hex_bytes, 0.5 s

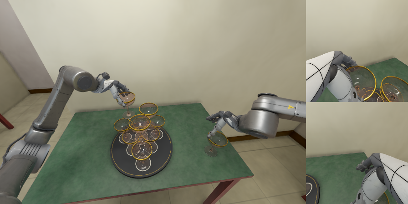R 284 457 411, -46 86 21, 41 0 91, 104, tips 9 -10 133, 24 107 136, 6 113 136, -11 113 132. L -142 350 507, 56 83 3, 3 1 -100, 86, tips 11 -2 134, 26 -104 135, 7 -103 135, -11 -99 132. Base. Camera 660, 0 60 80, 100 0 0

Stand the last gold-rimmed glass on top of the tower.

4DA86980573C80D94B000800800800800800800800800800800800800860A358CA78980D8A55057F38007FF800800800800800800800800800800800800
